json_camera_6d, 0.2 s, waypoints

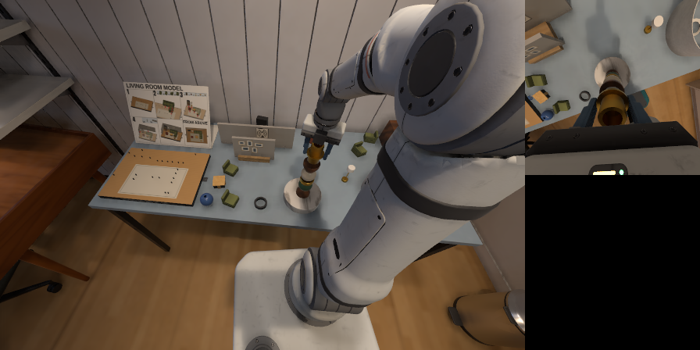R 172 -73 633, 0 59 81, 92 32 -24, 55. Base. Camera 752, 0 -60 -80
{"arm": {"position": [0.172, -0.073, 0.633], "rotation": [0.396, -0.740, 0.543, 0.918, 0.318, -0.236], "gripper": 0.055}, "base": [0.000, 0.000, 0.000]}

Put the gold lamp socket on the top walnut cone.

{"arm": {"position": [0.172, -0.069, 0.638], "rotation": [0.396, -0.740, 0.543, 0.918, 0.318, -0.236], "gripper": 0.045}, "base": [0.000, 0.000, 0.000]}
